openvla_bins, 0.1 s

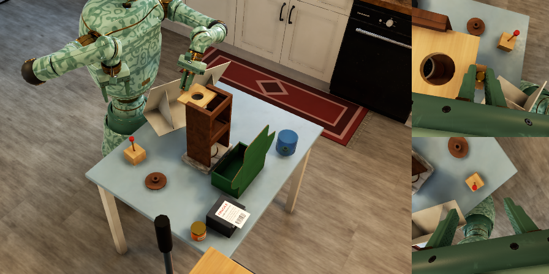R -332 -155 1517, -2 69 72, -91 29 -30, 72. L -88 -207 1677, -33 90 28, -82 -42 40, 15. Base. Camera 1402, 1 -70 -72

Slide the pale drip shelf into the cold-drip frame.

128 128 128 128 128 128 168 133 131 125 128 128 128 0 128 128 128
